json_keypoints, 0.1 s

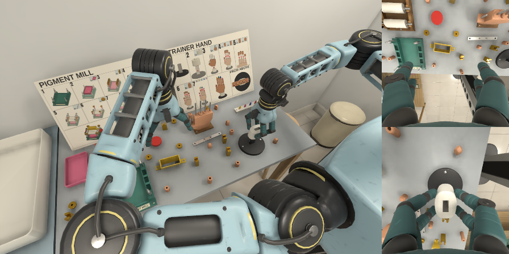R 356 8 101, -2 1 -100, -100 2 2, 27, tips 19 -21 130, 19 22 131, -19 23 131, -19 -22 131. L 400 340 236, 0 0 -100, 0 -100 0, 112, tips 19 66 131, 19 -66 131, -19 -66 131, -19 66 131. Base. Camera 60 401 676, 57 -23 -79, -41 -91 -3
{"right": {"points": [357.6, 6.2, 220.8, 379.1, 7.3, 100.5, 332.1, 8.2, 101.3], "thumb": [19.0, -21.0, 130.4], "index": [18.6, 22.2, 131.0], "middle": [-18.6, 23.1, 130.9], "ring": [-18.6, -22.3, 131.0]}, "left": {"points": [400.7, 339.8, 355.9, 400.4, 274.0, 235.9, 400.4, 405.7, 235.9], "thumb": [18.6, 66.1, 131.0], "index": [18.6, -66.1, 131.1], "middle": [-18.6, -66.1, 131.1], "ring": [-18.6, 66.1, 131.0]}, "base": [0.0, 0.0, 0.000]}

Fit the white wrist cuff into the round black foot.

{"right": {"points": [357.9, 6.0, 217.3, 372.0, 7.4, 97.1, 340.1, 7.9, 97.6], "thumb": [18.8, -9.5, 126.9], "index": [18.6, 2.2, 123.5], "middle": [-18.6, 2.3, 123.4], "ring": [-18.6, -2.9, 123.5]}, "left": {"points": [400.6, 339.7, 355.9, 400.4, 274.0, 235.8, 400.4, 405.7, 236.0]}, "base": [0.1, -0.1, 0.000]}
